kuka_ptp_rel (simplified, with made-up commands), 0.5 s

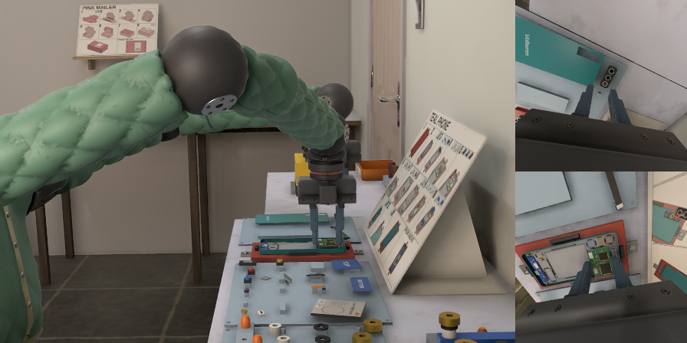R joints 116 -10 -111 82 -60 71 -19, 654 366 857, 0 0 -100, 98 20 0, 35. L joints 128 83 -119 108 98 -94 -43, 639 605 889, 2 -4 -100, 92 38 0, 28. Torso joints 449. Camera 856 -1073 1269, -23 96 -19, 97 23 -3

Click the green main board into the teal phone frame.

R: PTP_REL {A1 -0.48, A2 -0.17, A3 -0.32, A4 -0.11, A5 -0.31, A6 -0.30, A7 0.05}
R: GRIP(50.1)
